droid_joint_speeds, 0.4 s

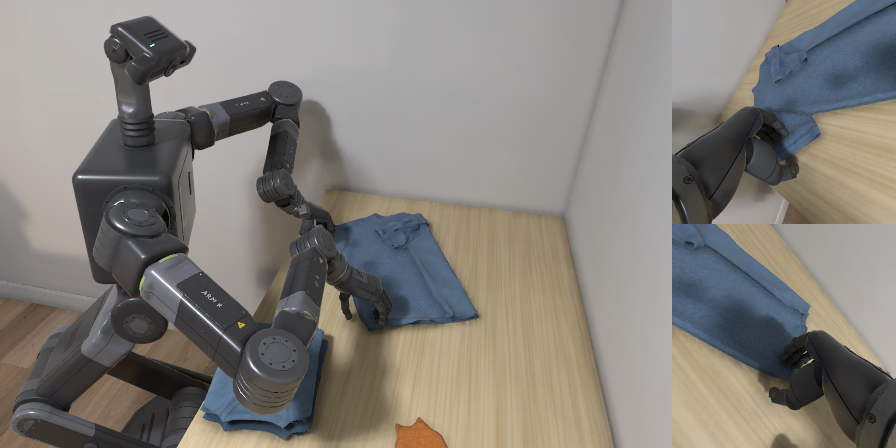R joints 68 44 -80 124 33 -85 78, 452 -133 24, 0 1 -100, 100 -1 0, 46, tips 15 16 124, 21 77 125, 4 77 125, -12 78 122, -28 80 109. L joints 98 37 -117 135 46 -94 132, 374 153 23, -1 -1 -100, -89 -46 2, 46, tips 15 -17 125, 21 -77 125, 4 -77 125, -12 -77 122, -28 -80 109. Torso joints 241. Base. Camera 300 -960 791, 9 84 -54, 99 -12 -1

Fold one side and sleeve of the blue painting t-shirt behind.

[-0.01, 0.00, 0.00, 0.00, -0.01, 0.01, 0.00, 0.52, 0.000, 0.000, 0.000, 0.000, 0.000, 0.000, 0.000, 0.000, 0.000, 0.000, 0.000, 0.000, 0.000, 0.000, 0.000, -0.01, 0.00, -0.01, -0.01, -0.02, 0.00, 0.00, 0.52, 0.000, 0.000, 0.000, 0.000, 0.000, 0.000, 0.000, 0.000, 0.000, 0.000, 0.000, 0.000, 0.000, 0.000, 0.000, 0.000, 0.000, 0.000, 0.000]
